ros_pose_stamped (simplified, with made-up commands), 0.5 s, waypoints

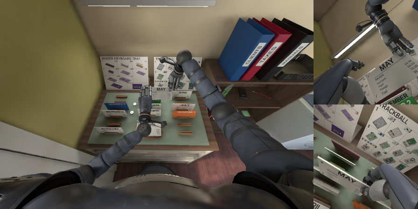R 604 -85 219, -45 16 -88, 89 -2 -46, 0, tips 15 42 124, 21 56 126, 4 56 125, -12 51 122, -28 52 109. L 548 47 205, 87 -1 -50, -50 1 -87, 96, tips 15 19 119, 21 -112 122, 4 -113 122, -12 -113 118, -28 -110 99. Base. Head 0 54. Camera 123 1 715, 58 0 -81, 0 -100 0
right_pose: {position: {x: 0.6039, y: -0.0855, z: 0.2188}, orientation: {x: -0.705, y: -0.664, z: 0.113, w: 0.222}}
right_gripper: {position: 0.0000}
right_thumb: {thumb_x: 0.0147, thumb_y: 0.0418, thumb_z: 0.1241}
right_index: {index_x: 0.0210, index_y: 0.0561, index_z: 0.1256}
right_middle: {middle_x: 0.0045, middle_y: 0.0563, middle_z: 0.1253}
right_ring: {ring_x: -0.0124, ring_y: 0.0508, ring_z: 0.1218}
right_little: {little_x: -0.0276, little_y: 0.0521, little_z: 0.1093}
left_pose: {position: {x: 0.5480, y: 0.0466, z: 0.2053}, orientation: {x: -0.608, y: 0.617, z: -0.356, w: 0.352}}
left_gripper: {position: 0.0960}
left_thumb: {thumb_x: 0.0152, thumb_y: 0.0189, thumb_z: 0.1192}
left_index: {index_x: 0.0211, index_y: -0.1116, index_z: 0.1217}
left_middle: {middle_x: 0.0039, middle_y: -0.1129, middle_z: 0.1216}
left_ring: {ring_x: -0.0124, ring_y: -0.1134, ring_z: 0.1180}
left_little: {little_x: -0.0282, little_y: -0.1097, little_z: 0.0985}
base: {forward: 0.0000, left: 0.0000, turn_left: 0.000}
head: {pan: 0.001, tilt: 0.949}

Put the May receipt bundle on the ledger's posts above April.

right_pose: {position: {x: 0.6079, y: -0.0795, z: 0.2188}, orientation: {x: -0.700, y: -0.661, z: 0.122, w: 0.242}}
right_thumb: {thumb_x: 0.0161, thumb_y: 0.0533, thumb_z: 0.1200}
right_index: {index_x: 0.0202, index_y: 0.0466, index_z: 0.1220}
right_middle: {middle_x: 0.0044, middle_y: 0.0511, middle_z: 0.1229}
right_ring: {ring_x: -0.0124, ring_y: 0.0515, ring_z: 0.1218}
right_little: {little_x: -0.0276, little_y: 0.0524, little_z: 0.1093}
left_pose: {position: {x: 0.5761, y: -0.0153, z: 0.1973}, orientation: {x: -0.608, y: 0.617, z: -0.355, w: 0.352}}
left_thumb: {thumb_x: 0.0152, thumb_y: 0.0188, thumb_z: 0.1191}
left_index: {index_x: 0.0214, index_y: -0.1151, index_z: 0.1195}
left_middle: {middle_x: 0.0040, middle_y: -0.1126, middle_z: 0.1215}
left_ring: {ring_x: -0.0123, ring_y: -0.1137, ring_z: 0.1176}
left_little: {little_x: -0.0287, little_y: -0.1119, little_z: 0.0968}
base: {forward: 0.0000, left: 0.0000, turn_left: -0.001}
